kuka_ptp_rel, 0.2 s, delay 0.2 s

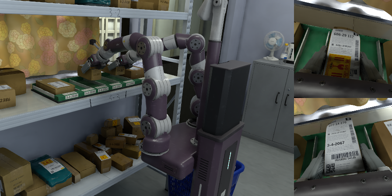R joints -28 11 -11 110 -56 28 -110, 539 -30 629, 84 1 -55, 0 -100 -2, 76. L joints -9 6 2 96 -11 27 -165, 569 129 629, 76 -3 -65, -3 -100 1, 70. Torso joints 474. Base. Camera -564 1040 956, 60 -74 -31, -76 -64 7

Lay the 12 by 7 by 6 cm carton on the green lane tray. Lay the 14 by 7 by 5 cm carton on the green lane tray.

R: PTP_REL {A1 0.06, A2 0.05, A3 -0.01, A4 -0.08, A5 0.13, A6 -0.02, A7 -0.17}
R: GRIP(65.6)
L: PTP_REL {A1 -0.21, A2 0.98, A3 1.17, A4 0.47, A5 -2.81, A6 -1.52, A7 2.75}
L: GRIP(60.1)
